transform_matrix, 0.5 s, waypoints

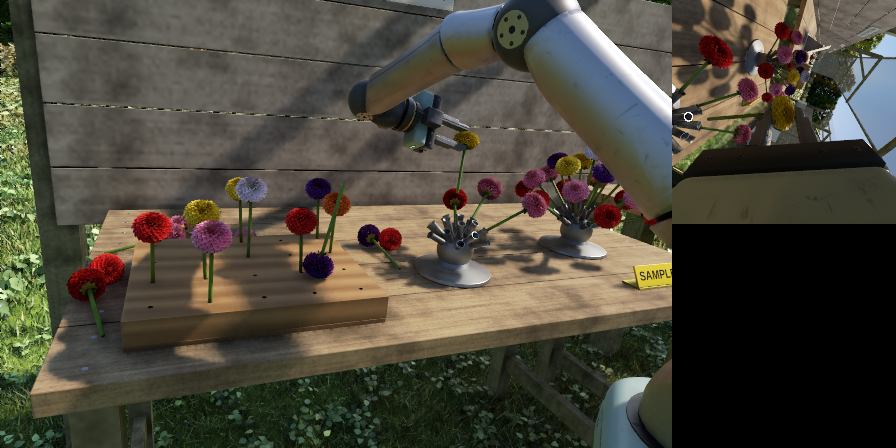R 479 -407 260, -65 -71 -27, 11 -44 89, 31. Base. Camera 205 537 349, 49 -82 -30, -84 -53 8
matrix: 0.751 0.107 -0.651 0.479 -0.550 -0.444 -0.707 -0.407 -0.365 0.890 -0.275 0.260; gripper: 0.031
base: 0.000 0.000 0.000

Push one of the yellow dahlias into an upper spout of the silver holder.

matrix: 0.755 0.162 -0.636 0.478 -0.532 -0.415 -0.738 -0.410 -0.383 0.895 -0.227 0.253; gripper: 0.028
